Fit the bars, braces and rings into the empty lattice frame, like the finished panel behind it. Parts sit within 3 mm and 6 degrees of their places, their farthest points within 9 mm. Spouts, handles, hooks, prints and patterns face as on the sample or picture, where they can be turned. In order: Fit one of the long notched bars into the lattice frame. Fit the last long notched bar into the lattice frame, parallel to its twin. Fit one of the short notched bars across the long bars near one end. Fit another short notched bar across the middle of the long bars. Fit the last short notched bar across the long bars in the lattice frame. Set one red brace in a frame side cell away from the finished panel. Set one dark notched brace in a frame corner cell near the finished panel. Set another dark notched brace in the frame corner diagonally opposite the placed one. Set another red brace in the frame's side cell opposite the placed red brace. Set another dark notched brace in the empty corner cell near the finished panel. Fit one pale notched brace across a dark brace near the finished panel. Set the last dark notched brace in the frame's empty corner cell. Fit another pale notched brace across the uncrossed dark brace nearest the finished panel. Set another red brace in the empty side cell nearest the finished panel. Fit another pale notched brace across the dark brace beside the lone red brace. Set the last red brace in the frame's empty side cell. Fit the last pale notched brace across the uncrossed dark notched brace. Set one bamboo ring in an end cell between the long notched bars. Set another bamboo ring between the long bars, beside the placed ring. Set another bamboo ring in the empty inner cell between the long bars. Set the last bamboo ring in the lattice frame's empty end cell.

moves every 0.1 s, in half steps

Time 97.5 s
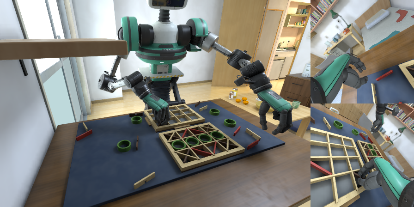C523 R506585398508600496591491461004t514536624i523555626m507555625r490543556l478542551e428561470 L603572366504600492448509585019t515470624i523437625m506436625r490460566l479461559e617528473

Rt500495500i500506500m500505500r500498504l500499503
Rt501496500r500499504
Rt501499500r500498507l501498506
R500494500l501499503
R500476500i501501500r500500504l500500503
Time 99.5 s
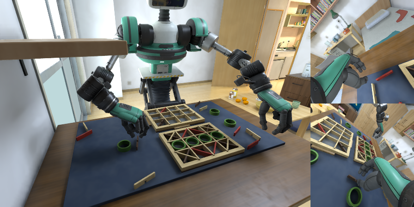C523 R482578366512599500599488505015t515532624i524562626m507562626r490541566l478539560e432545440 L603572366504600492448509585019t515470624i523437625m506436625r490460566l479461559e617528473

R501506502
R503512500500500503500
R503520500
R501524502
R501524502
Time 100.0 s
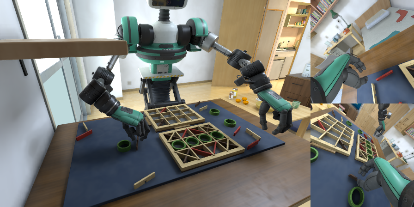C523 R483582366511599500599489505015t515532624i524562626m507562626r490541566l478539560e433546440 L603572366504600492448509585019t515470624i523437625m506436625r490460566l479461559e617528473

R500520500t500502500i500496500m500496500
R497514500t500505500i500494500m500494500
R496510501m500494499
Rt500504500i500494499m500494499
Rt500504500i500494500m500494500
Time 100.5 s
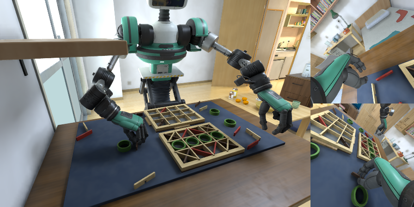C523 R482586366511599500599489505004t515537624i524555625m507555625r490541566l478539560e433547441 L603572366504600492448509585019t515470624i523437625m506436625r490460566l479461559e617528473

Rt500504500
Rt501507498i499498499m499498499r500500499l501500499
Rt502514494i498495496m499496496r500500497l501500497
Rt503521491i497492495m499493494
R500496500t502518492m499492495r500500497
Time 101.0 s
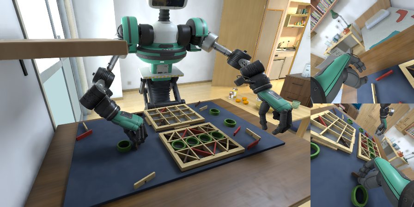C523 R482586366511599500599489505000t515539624i524554625m507554625r490541564l479539557e433547441 L603572366504600492448509585019t515470624i523437625m506436625r490460566l479461559e617528473

R500480500i497490496m499490495r500500497l501501497
R503462503t502517494
R512458516500504500500r500500497
R525464534502508499500m499491496r500500497l500500498
R540470558503512500500
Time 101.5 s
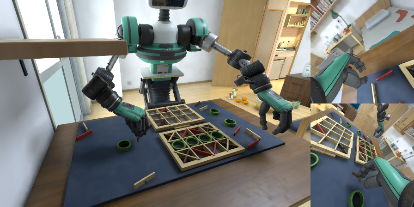C523 R484579368511599500599489503000t515539624i523554625m506553625r490540560l479540554e431547443 L603572366504600492448509585019t515470624i523437625m506436625r490460566l479461559e617528473

R553476576503514500500r500501497l500500498
R561486585504516499500
R564494585504516499500
R564498585504516499500r500501499l500501499
R563500586504518499500
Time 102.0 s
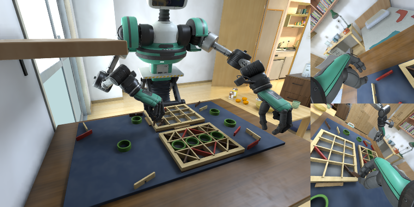C523 R501575391511599501599489487000t514539624i523554625m506553625r490541557l479540552e428555456 L603572366504600492448509585019t515470624i523437625m506436625r490460566l479461559e617528473

R563500586504518499500
R563500586506516498500r499501499l500501499e514528549
R561500585506516498500e520526549
R561500585504516499500e521524548
R563498586504516499500
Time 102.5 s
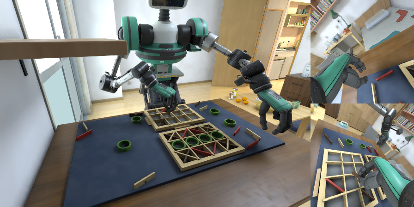C523 R517575414513599503595489471000t514539624i523554625m506553625r489543556l478542551e431562470 L603572366504600492448509585019t515470624i523437625m506436625r490460566l479461559e617528473

R563500586503516497500
R563502583503516497500
R559504582504516499500
R547510565503512500500
R533518546502508499500
